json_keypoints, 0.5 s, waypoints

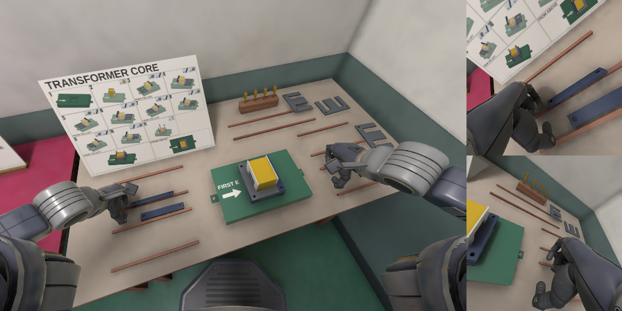R 381 -270 114, 0 0 -100, 100 0 0, 28, tips 16 17 107, 16 76 108, 6 44 74, -10 40 66, -21 40 59. L 305 318 16, -20 -7 -98, -92 -33 21, 18, tips 17 -24 106, 17 -70 108, 6 -44 74, -10 -40 67, -21 -39 59. Base. Head 0 55. Camera 103 0 592, 57 0 -82, 0 -100 0
{"right": {"points": [380.8, -270.5, 233.7, 357.4, -270.4, 113.6, 405.0, -270.6, 113.7], "thumb": [15.7, 17.2, 106.6], "index": [16.1, 75.9, 107.9], "middle": [6.5, 43.9, 74.1], "ring": [-10.0, 40.0, 65.7], "little": [-21.3, 39.5, 59.2]}, "left": {"points": [328.8, 326.6, 133.5, 287.4, 312.0, 20.2, 322.4, 324.6, 12.2], "thumb": [16.7, -23.8, 106.5], "index": [17.0, -70.0, 107.7], "middle": [6.4, -43.7, 74.4], "ring": [-9.9, -40.1, 66.6], "little": [-21.4, -38.6, 59.3]}, "base": [0.0, 0.0, 0.000], "head": [-0.001, 0.961]}

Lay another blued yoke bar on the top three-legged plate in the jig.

{"right": {"points": [380.9, -270.5, 233.6, 357.7, -270.4, 113.5, 404.8, -270.5, 113.6], "thumb": [15.9, 17.9, 107.3], "index": [16.0, 75.9, 107.9], "middle": [6.5, 43.9, 74.2], "ring": [-10.0, 40.2, 65.4], "little": [-21.0, 39.6, 59.3]}, "left": {"points": [332.8, 314.2, 119.8, 291.5, 299.5, 6.4, 326.4, 312.1, -1.5], "thumb": [16.7, -23.9, 106.9], "index": [17.2, -70.2, 107.9], "middle": [6.4, -43.7, 74.5], "ring": [-9.9, -40.2, 66.7], "little": [-21.1, -38.7, 59.3]}, "base": [0.0, -0.2, 0.000]}
